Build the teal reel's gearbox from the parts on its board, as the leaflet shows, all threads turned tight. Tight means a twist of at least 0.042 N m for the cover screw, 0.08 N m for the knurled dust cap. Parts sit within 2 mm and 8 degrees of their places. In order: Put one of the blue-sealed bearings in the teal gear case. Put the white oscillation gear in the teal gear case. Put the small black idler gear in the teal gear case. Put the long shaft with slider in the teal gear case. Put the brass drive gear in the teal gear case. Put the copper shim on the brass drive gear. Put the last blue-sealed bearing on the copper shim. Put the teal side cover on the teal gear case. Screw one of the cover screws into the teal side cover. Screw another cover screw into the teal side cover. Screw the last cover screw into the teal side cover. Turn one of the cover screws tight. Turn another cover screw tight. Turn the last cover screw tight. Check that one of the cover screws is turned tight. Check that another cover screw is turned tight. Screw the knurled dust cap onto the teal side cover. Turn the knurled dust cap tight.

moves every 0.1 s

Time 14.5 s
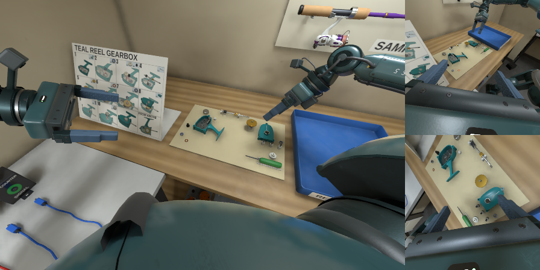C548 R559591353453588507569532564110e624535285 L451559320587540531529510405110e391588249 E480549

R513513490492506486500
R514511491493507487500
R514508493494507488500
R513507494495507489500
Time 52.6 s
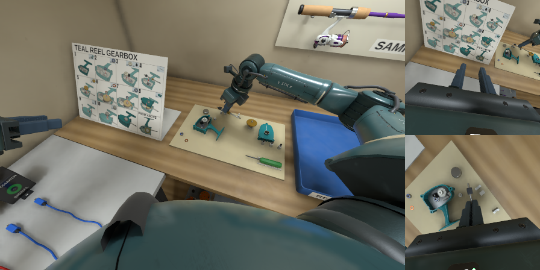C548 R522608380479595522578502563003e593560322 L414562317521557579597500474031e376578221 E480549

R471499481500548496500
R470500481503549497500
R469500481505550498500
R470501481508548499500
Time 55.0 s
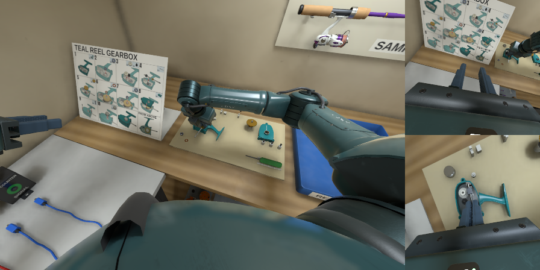C548 R501614366520591537587501451003e564566331 L414561317521557579597500474031e376578222 E480549

R500500500
hold
hold
hold
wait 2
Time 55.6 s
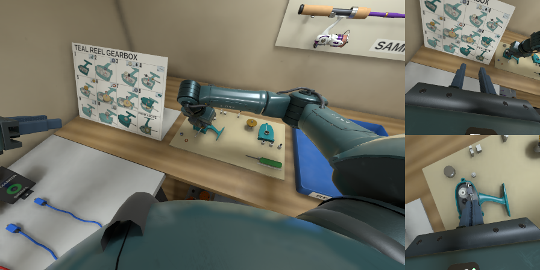C548 R501614366520591537587501451003e564566331 L414561317521557579597500474031e376578222 E480549

R500500500500500500510
R500500500500500500506
hold
hold
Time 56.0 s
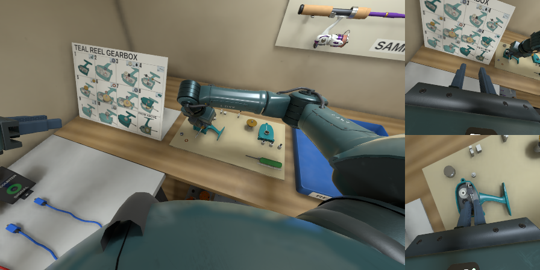C548 R501614366520591537587501451008e564566331 L414561317521557579597500474031e376578222 E480549

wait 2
R500494500
R501488500500499500500
R506482500499494501500
R514479499498487503505
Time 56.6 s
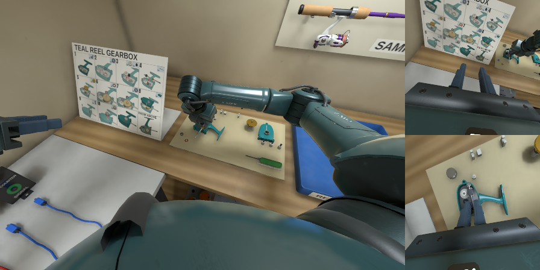C548 R502609366518591537589501454008e566564332 L414561317521557579597500474031e376578222 E480549

R527483499496476506500
R537490499496465508500
R545495498499458510500
R547497497503455511500
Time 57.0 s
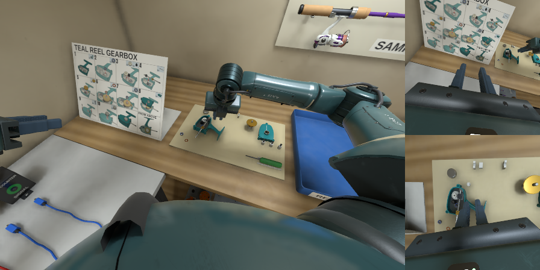C548 R516604366490593536599511500013e593558322 L414561317522557579597500474031e376578221 E480549

R543498497507459510500
R537497499510465509500e548475453
R534497499510469508503e536473459
R531497499511473507500
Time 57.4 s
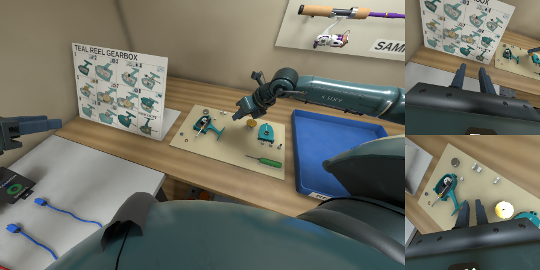C548 R533603364459585532583520553016e616548302 L414562317521557579597500474031e376578221 E480549

R527497500512477507500
R525498499512479507500
R525498499512480506500
R524499499513481506500
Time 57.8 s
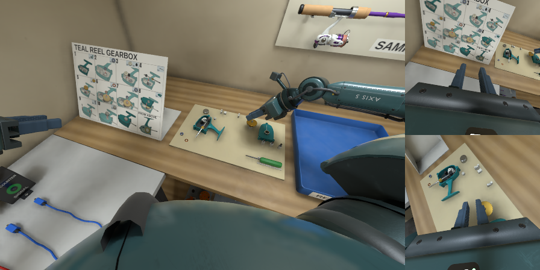C548 R545602364441575531560515579016e622541290 L414561317521557579597500474031e376578222 E480549

R523500499514482507500
R524501499514482507500
R520502499512486505500
R512504499509490504500
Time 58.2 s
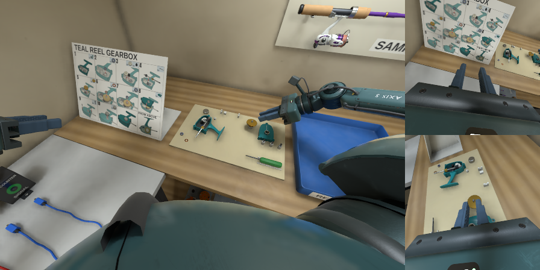C548 R555602364427563528538504592016e624538286 L414561317521557579597500474031e376578222 E480549

R506504499505495502500
R502502500502498501500
R500500500
hold
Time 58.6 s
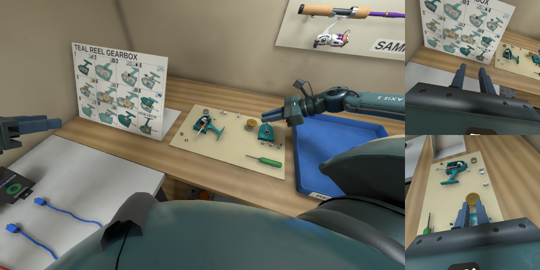C548 R556603364424560527534500594016e624539286 L414561317521557579597500474031e376578222 E480549

hold
R498501501
R495502502500500500497
R490504503
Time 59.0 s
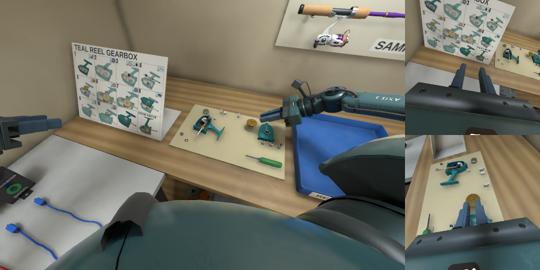C548 R555604364425560527534500594013e624539286 L414561317521557579597500474031e376578222 E480549

R485506504
R483508505500500499500
R485509505
R490508503
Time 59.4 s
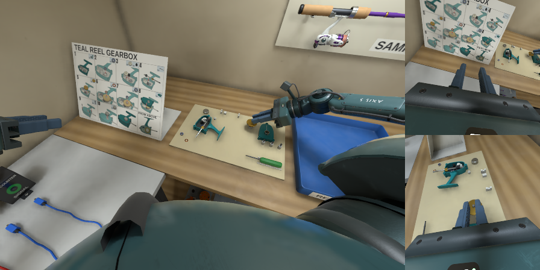C548 R549607366425560527534500594013e622542291 L414561317521557579597500474031e376578222 E480549

R495506502
R498503501
hold
hold
R500500500500500500495
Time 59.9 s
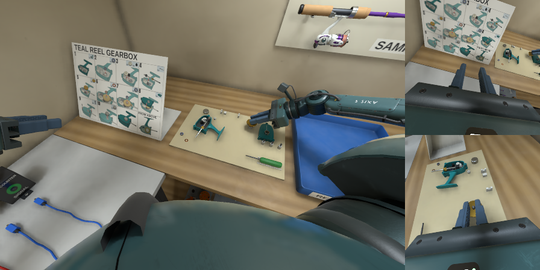C548 R547608366425560527534500594013e622543292 L414561317521557579597500474031e376578222 E480549

hold
R500500500500500500497
hold
R500500499500499500497
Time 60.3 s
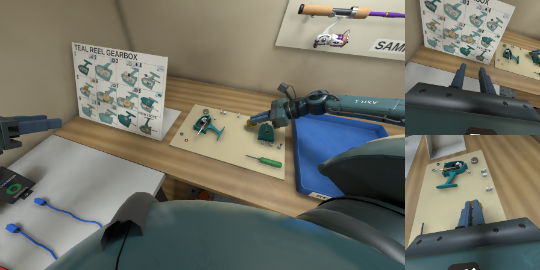C548 R547608367425560527534500594006e622543292 L414561317521557579597500474031e376578222 E480549

hold
R500500500500500500500
R500500500500500500504
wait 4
R500496500
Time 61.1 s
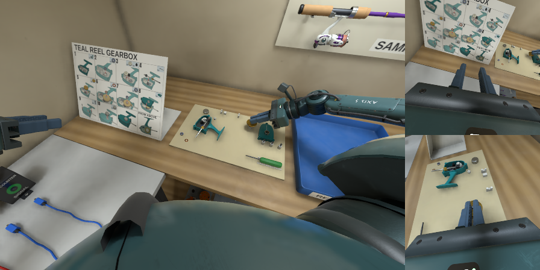C548 R547608366425560527533500594005e621543292 L414561317521557579597500474031e376578222 E480549

R499492500
R494486500500501500500
R487482500500502500500
R473483501500503500500
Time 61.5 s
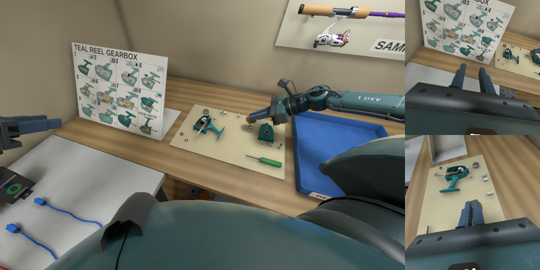C548 R544603366425560528535500594005e622542291 L414561317521557579597500474031e376578222 E480549

R459488501500505500500
R447495501500506500500
R442498501500506500500
R442499502500507500500
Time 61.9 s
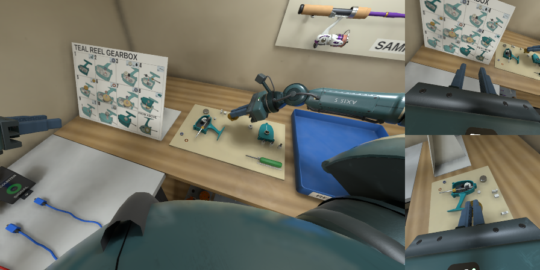C548 R524600367428561533542500591005e617547300 L414561317521557579597500474031e376578222 E480549

R444499502500507501500
R449501502500506501500
R457505501500506500500
R471507501
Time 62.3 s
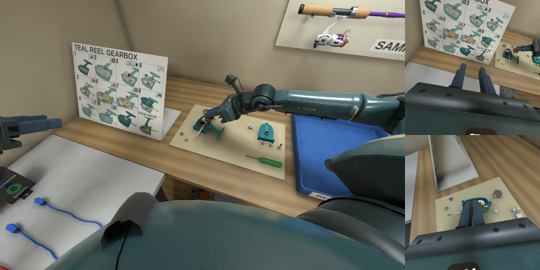C548 R502601367431561540550500587005e606555312 L414561317521557579597500474031e376578222 E480549

R484506501500502501500e488508509
R495504501500501500500e495501504
R499502500
hold
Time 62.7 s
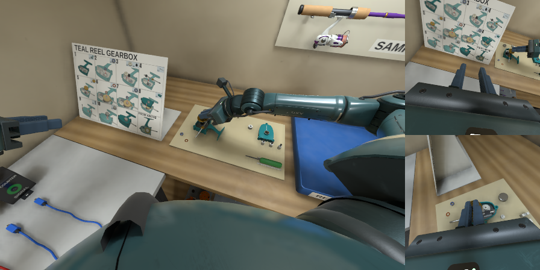C548 R497603368432560541551500586005e603557315 L414562317521557579597500474031e376578221 E480549

hold
hold
R500502501
R499504501500501501500
R499505501
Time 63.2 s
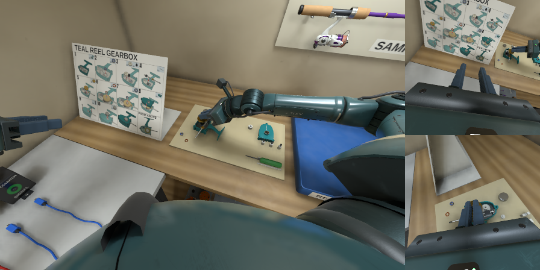C548 R497604368432560541552500586005e602558315 L414562317521557579597500474031e376578221 E480549

R500505501
R500505501
R500506500
R500505499
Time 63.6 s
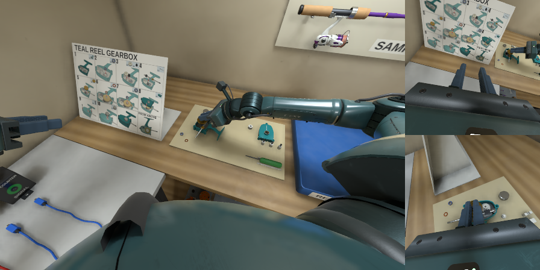C548 R497606368432560542552500585005e602559315 L414562317521557579597500474031e376578221 E480549

R500505499
R499505500
R499505501
R500505500
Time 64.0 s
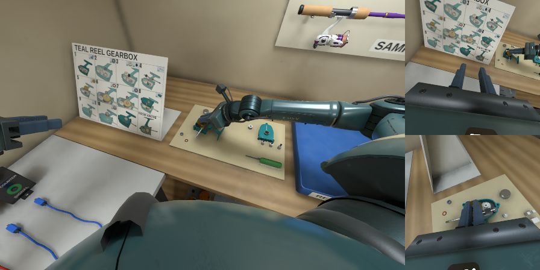C548 R497608368431560542552500585006e602560315 L414562317521557579597500474031e376578221 E480549

R501506500
R500507500
R500507500
R500500500
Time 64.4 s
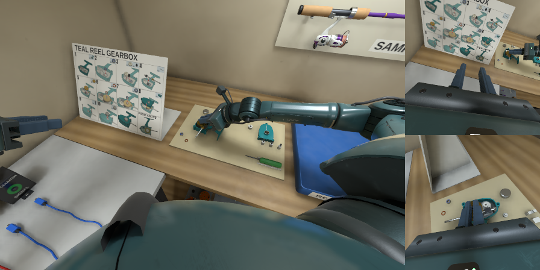C548 R497609368431559542552500585006e602561315 L414562317521557579597500474031e376578222 E480549

hold
hold
hold
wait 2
R500498500
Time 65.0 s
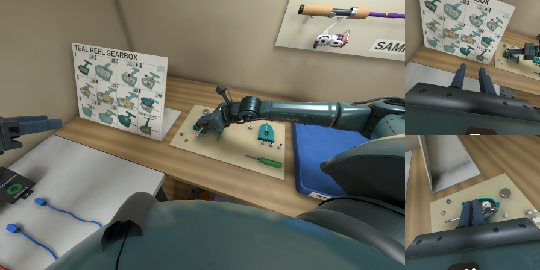C548 R497609368432560542552500585006e602560315 L414562317521557579597500474031e376578221 E480549

R500496500
R500495500
R500495500
hold
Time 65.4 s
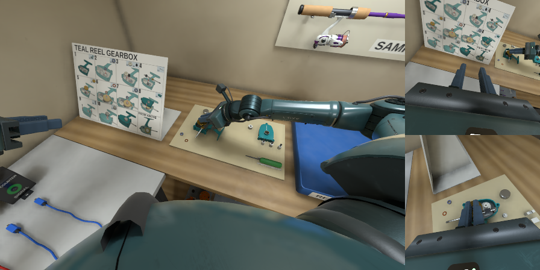C548 R497607368432560542552500585006e602560315 L414562317521557579597500474031e376578221 E480549

hold
hold
hold
R500502500
R500504500500499500500
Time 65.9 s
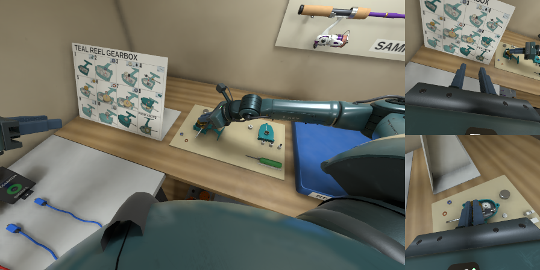C548 R497608368431560542552500585006e602560315 L414562317521557579597500474031e376578221 E480549

R500505500
R500504500
R500504500
R500504500
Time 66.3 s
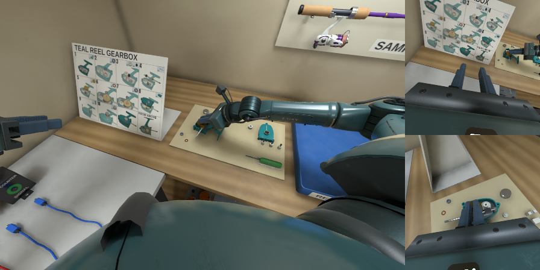C548 R497609368431560541551500586006e602560315 L414562317521557579597500474031e376578221 E480549

R500505500
R500500500500500500500
hold
hold
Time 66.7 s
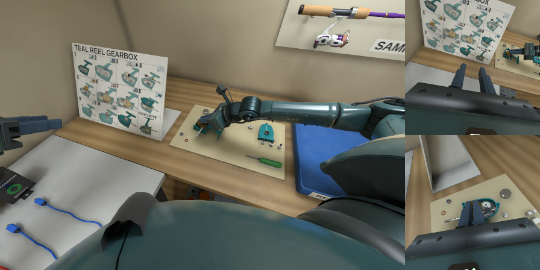C548 R497609368431559541551500586006e602560314 L414562317521557579597500474031e376578221 E480549

hold
hold
hold
R500500500500500500510
R500500500500500500507
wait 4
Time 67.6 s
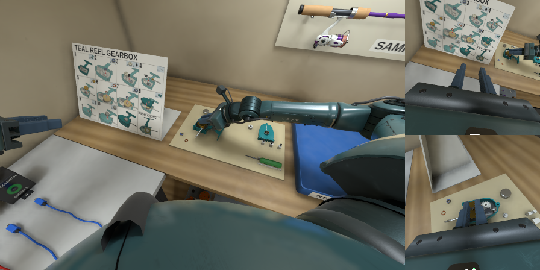C548 R497609368431559541551500586013e602560314 L414562317521557579597500474031e376578221 E480549

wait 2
R500494500
R499487500501499498500
R497482498503495492500
R495483495506489485500
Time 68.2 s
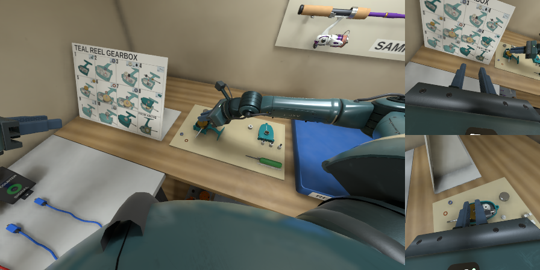C548 R497605368433562540549496587013e601558316 L414562317521557579597500474031e376578221 E480549

R491490491509479475500
R489499488511471467503
R487504487511465463500
R487505486509461463494
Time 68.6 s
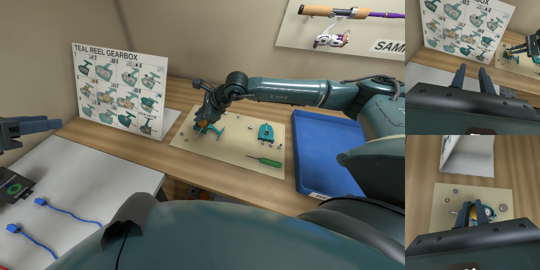C548 R492603363451583528503470595016e590552325 L414562317521557579597500474031e376578221 E480549

R488504486505457465500e452481526
R489504485501456468500e450480522
R490505486497456472500
R490509487494459475500
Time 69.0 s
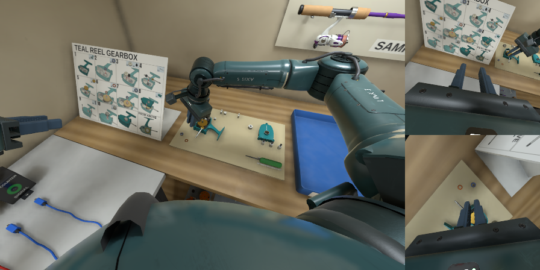C548 R487605357483598509434482573009e570545334 L414562317521557579597500474031e376578221 E480549

R493516491494469482500
R496523494496481490500
R499523497498491496500
R499517500
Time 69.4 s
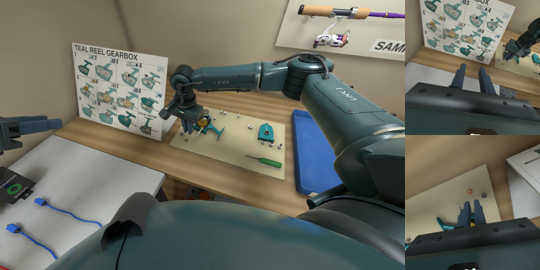C548 R485613354500600500412500548009e557547336 L414562317521557579597500474031e376578221 E480549

R499510500
R500504500
hold
hold
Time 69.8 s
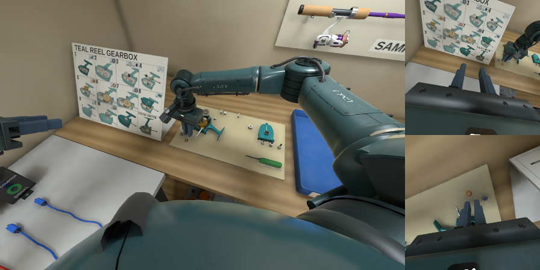C548 R485616354500600500412500547009e557548336 L414562317521557579597500474031e376578221 E480549

hold
R501501499
R502503497
R502505497
R501506499
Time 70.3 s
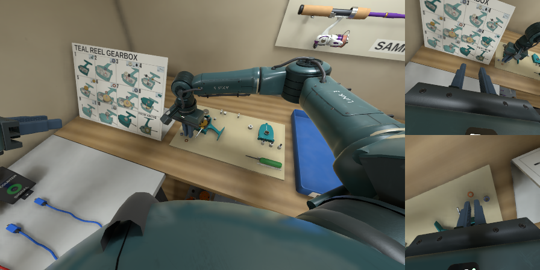C548 R485617353500600500412500548009e558549336 L414562317521557579597500474031e376578221 E480549

R500506500
R499506500
R499506500
R500505500
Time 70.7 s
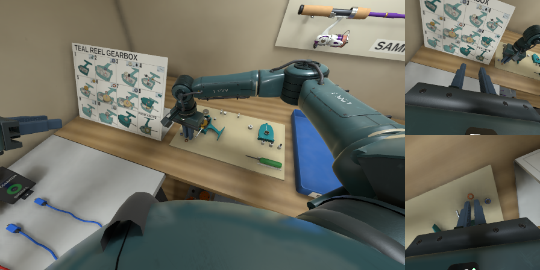C548 R485619353500600500412500548009e557550336 L414562317521557579597500474031e376578221 E480549

R500500500
hold
hold
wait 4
R499500498
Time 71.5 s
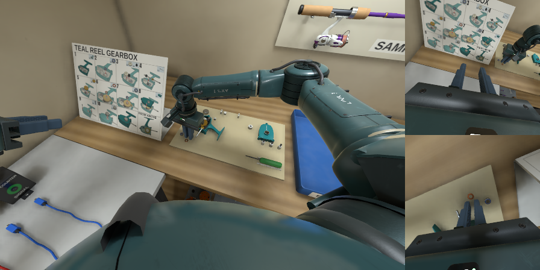C548 R485619353500600500412500548009e557550336 L414562317521557579597500474031e376578221 E480549

R497500494500501500500
R496501491500506500500
R496501490500510500500
R498501492500514500500
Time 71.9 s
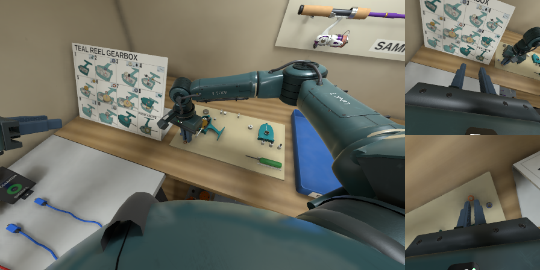C548 R484619349500600500417500556009e557550336 L414562317521557579597500474031e376578221 E480549

R500501495500518500500
R501500497500519500497
R501501497500519500500
R501501497500519500500
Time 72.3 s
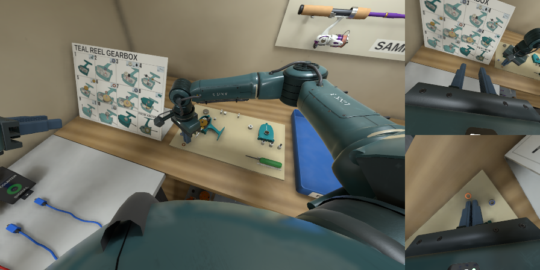C548 R484619348500600500434500575003e557551336 L414562317521557579597500474031e376578221 E480549

R501501497500518500506
R500501497500518500500
R500501497500519500500
R500501496500519500500
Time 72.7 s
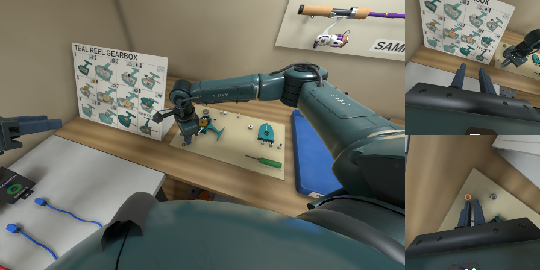C548 R485619347500600500460500592007e558551336 L414562317521557579597500474031e376578221 E480549

R499501496500519500500
R499501497500518500500
R498501497500518501500
R497501497500519501500
